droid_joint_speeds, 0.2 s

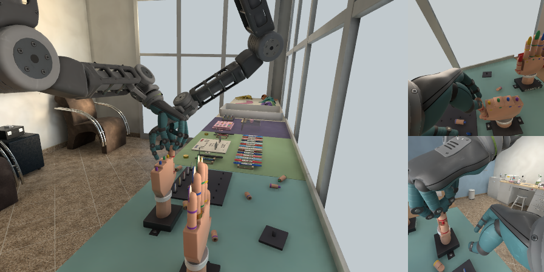R joints -6 46 -56 97 92 -43 -61, 132 -102 142, -48 24 -85, 26 96 12, 14, tips 15 26 124, 15 68 126, 6 42 72, -10 40 66. L joints -10 5 -59 97 36 -92 -68, 47 -80 202, -25 19 -95, 69 72 -3, 5, tips 15 -38 124, 24 -57 125, 6 -57 125, -10 -42 56. Torso joints 676. Camera -503 283 425, 72 -63 -28, -66 -75 2

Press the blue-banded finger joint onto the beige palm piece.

[-1.14, 0.32, 0.55, 0.26, 0.45, 1.54, -1.08, 0.85, 0.000, 0.000, 0.000, 0.000, 0.000, 0.000, 0.000, 0.000, 0.000, 0.000, 0.000, 0.000, 0.00, 0.02, -0.01, 0.01, 0.01, 0.01, 0.00, 1.00, 0.000, 0.000, 0.000, 0.000, 0.000, 0.000, 0.000, 0.000, 0.000, 0.000, 0.000, 0.000, 0.000]
